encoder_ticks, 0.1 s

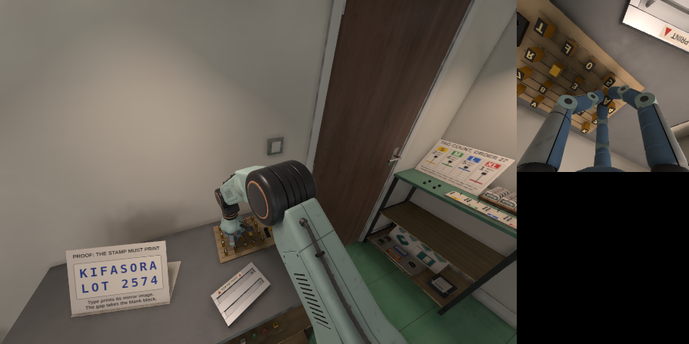R joints -11 41 86 -4 48 -87, 555 99 74, 0 -3 -100, -18 98 -3, 11, tips 0 -6 145, 15 8 146, -16 8 146. Torso joints 301. Base. Camera 54 178 726, 80 -31 -52, -36 -93 0
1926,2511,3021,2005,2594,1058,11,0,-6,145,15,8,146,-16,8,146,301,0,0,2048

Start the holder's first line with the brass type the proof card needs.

1919,2440,3169,2019,2522,1017,0,0,1,141,2,2,140,-4,3,140,301,0,0,2048
